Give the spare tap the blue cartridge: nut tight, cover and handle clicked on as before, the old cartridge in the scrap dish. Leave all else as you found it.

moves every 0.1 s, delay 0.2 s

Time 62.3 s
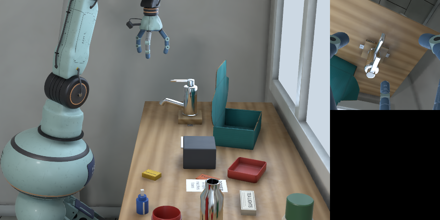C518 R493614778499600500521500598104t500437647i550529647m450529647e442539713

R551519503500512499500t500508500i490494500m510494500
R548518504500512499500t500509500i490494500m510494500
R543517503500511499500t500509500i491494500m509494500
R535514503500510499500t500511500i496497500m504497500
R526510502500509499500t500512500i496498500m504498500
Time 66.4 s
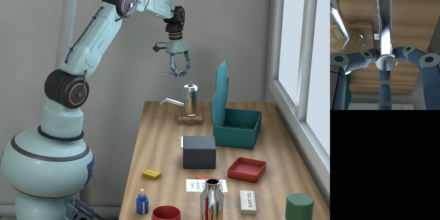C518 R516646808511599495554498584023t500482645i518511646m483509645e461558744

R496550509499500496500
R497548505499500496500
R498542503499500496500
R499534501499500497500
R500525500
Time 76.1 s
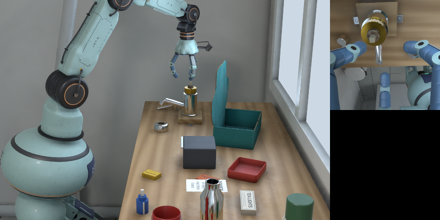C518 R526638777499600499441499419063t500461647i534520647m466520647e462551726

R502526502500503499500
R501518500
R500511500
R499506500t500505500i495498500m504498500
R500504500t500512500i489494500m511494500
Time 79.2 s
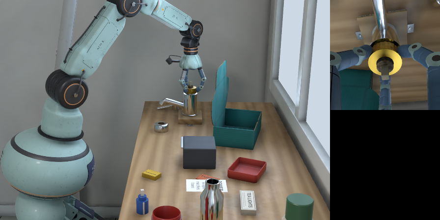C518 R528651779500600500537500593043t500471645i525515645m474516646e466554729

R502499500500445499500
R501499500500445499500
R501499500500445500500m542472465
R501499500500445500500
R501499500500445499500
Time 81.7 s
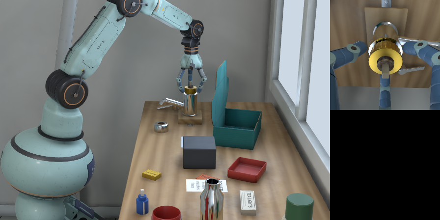C518 R528651779500600501426499567061t500461646i533519647m467519647e466554729

R500500500500555500500
R500500500500555500500
R500501500501555501500
R500500500501555501500
R500500500500555500500
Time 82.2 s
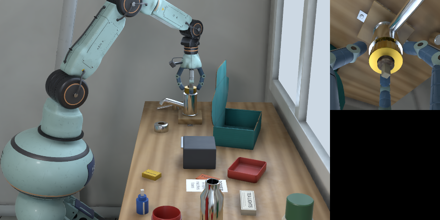C518 R528651779500600500520499598061t500461646i533519647m467519647e466554729

R500500500500554500500
R500500500501554501500
R500500500501555501500
R500500500500555500500
R500500500500554500500
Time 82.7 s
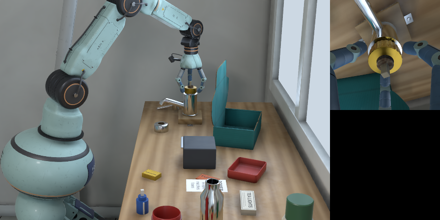C518 R528651779500600500598500522061t500461646i533519647m467519647e466554729

R500500500500555500500
R500500500500555501500
R500500500501555501500
R500500500500555500500
R500500500500554500500
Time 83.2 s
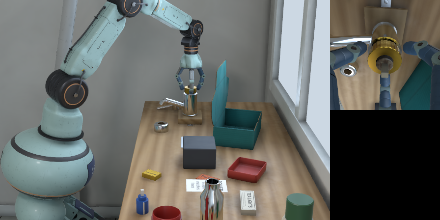C518 R528651779500600500575500434061t500461646i533519647m467519647e466555729

R500500501500554500500
R500500500500555500500
R500500500500554500500
R500500500501554500500
R500500500501547500500t500510500i491494500m510494500
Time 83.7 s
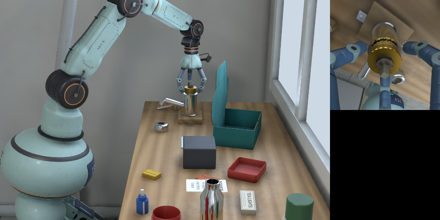C518 R528651779500600499482499402061t500461646i533519647m467519647e467555729

R500500500500530500500t500509498i489493497m512493496
R500500500500514500500t500502500i498498500m503498500
Rt500503499i496498499m504497498
R500499500500501500500t500520493i475487489m525484488
Rt500535482i459477471m542475470
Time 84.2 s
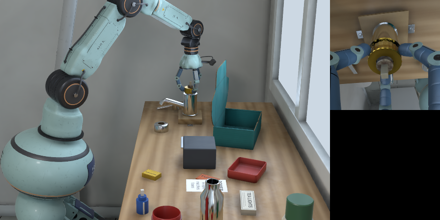C518 R528651779500600500437500422049t500467646i528515646m472517647e466555729

Rt500541475i454474460m547472459
R500499500500489500500t500540476i455474461m546472460
R500499500500467500500t500539477i455475462m545472461
R500499500499451500500t500538478i456475463
R500499500499446499500m545472462
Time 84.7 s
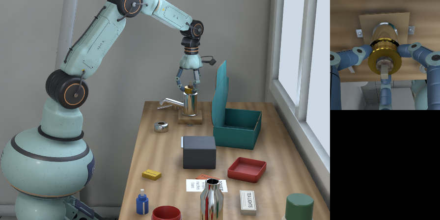C518 R528651779499600500456500410043t500471645i525514645m475516646e467555729

R500499500500446499500
R500499500500445500500
R500499499500445500500
R500499499500446500500t500537478i456476464
R500499499500446499500m544472463
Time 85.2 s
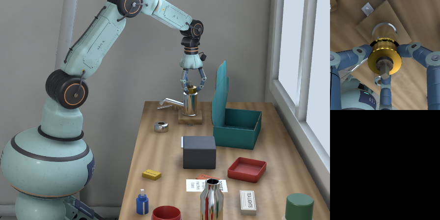C518 R528651780500600500555500416043t500470645i525514645m475516646e467555729

R500499499500445499500
R500499499500445499500
R500499499500445499500
R500499499499445499500t500538478i456475463m544472462
R500499499499446500500
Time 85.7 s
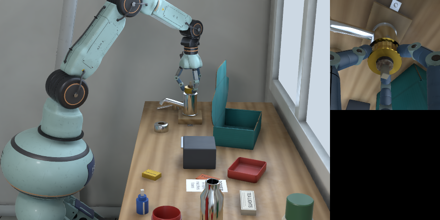C518 R528651780501600500599499515043t500471645i525514645m475516646e466554729

R501499499500445500500
R501499499500445500500
R501499499500445499500
R501499499500445499500
R501499499500445499500
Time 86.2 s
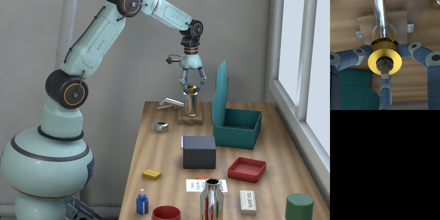C518 R528651780500600500537500593043t500471645i525514645m475517646e466554729

R501499499500445500500
R501499499500446500500
R501499500500445499500
R501499500500445499500
R501499500500445500500
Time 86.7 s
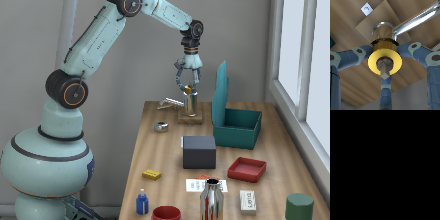C518 R528651779500600500447500585043t500471645i525514645m475517646e466554729

R501499500500445500500
R501499500500445499500t500537479i455476464m544470462
R500499500500445499500
R500499500500446500500
R500499500500453500500t500522491i472484485m529481484
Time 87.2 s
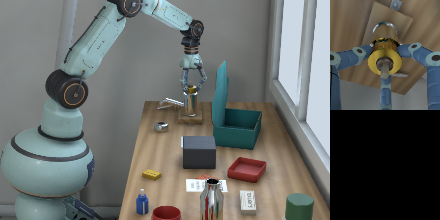C518 R528651779500600500400500497043t500471645i525514645m474516646e466555729

R500499500500470500500t500502499i497498499m504498499
R500499500500486500500t500498500i502501500m499501500
R500499501500495500500t500497500i503502500m498502500
Rt500495500i506503500m495504500
R500500500t500493501i507503500m494503500
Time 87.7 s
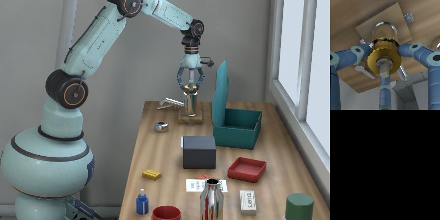C518 R528650779499600500413499450049t500467645i527516646m472517647e467555729

Rt500496501m496502500
Ri502501501m498500500
R500500500500503500500
R500500500500521500500
R500500500500542500500
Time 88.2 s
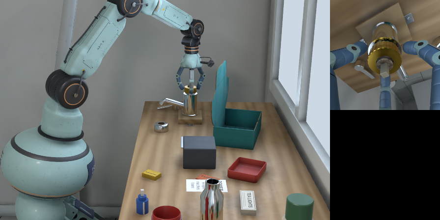C518 R528650779499600500413499451061t500462646i533519647m467520647e467555729

R500500500500552500500
R500500500500554500500
R500500500500554500500
R500500500500555500500
R500500500501555500500
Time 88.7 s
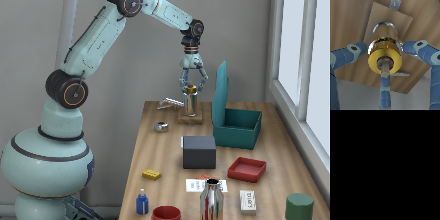C518 R528650779500600500409500541061t500462646i533519647m467519647e466554729

R500500500501555500500
R500500500500555501500
R500500500500554501500
R500501500500554501500
R499500500500555500500
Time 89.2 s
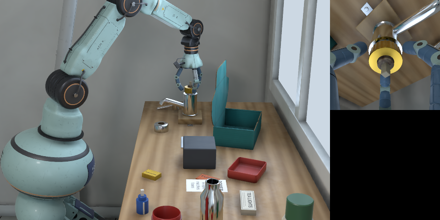C518 R528650779500600500489500599061t500462646i533519647m467519647e466554729

R500500500500555500500
R500500500501555500500
R500500500501555500500
R500500500501554501500
R500500500500554501500
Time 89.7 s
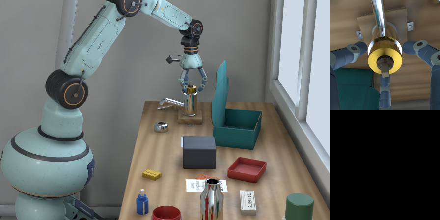C518 R528650779501600500581499559061t500462646i533519647m467519647e466554729

R500500500500555500500
R500500500500555500500
R500500500501554500500
R500500500501554500500
R500500500500554501500
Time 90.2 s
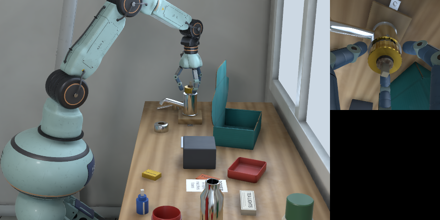C518 R528651779501600500592499461061t500462646i533519647m467519647e466554729

R500500500500555501500
R500500500500555500500
R500500500500554500500
R500500500500555500500
R500500500500555500500
